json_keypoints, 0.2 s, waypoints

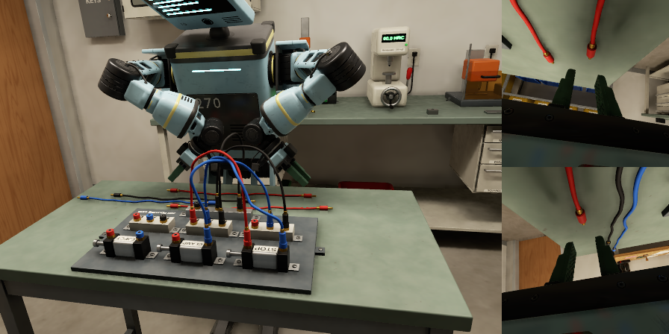R 301 -122 62, 2 -70 -71, 100 3 -1, 30. L 303 307 60, 9 70 -71, -99 12 0, 30. Base. Camera 1329 389 478, -91 -22 -34, -21 98 -6
{"right": {"points": [299.3, -37.4, 147.4, 276.3, -122.3, 62.2, 326.2, -120.9, 61.9]}, "left": {"points": [292.4, 223.6, 145.5, 278.1, 310.3, 60.1, 327.9, 304.2, 60.3]}, "base": [0.0, 0.0, 0.000]}

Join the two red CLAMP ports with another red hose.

{"right": {"points": [303.9, -38.8, 122.4, 280.9, -123.0, 37.1, 324.9, -123.2, 36.9]}, "left": {"points": [300.9, 225.0, 121.5, 279.9, 309.6, 36.1, 324.0, 309.2, 36.3]}, "base": [0.0, -0.1, 0.000]}
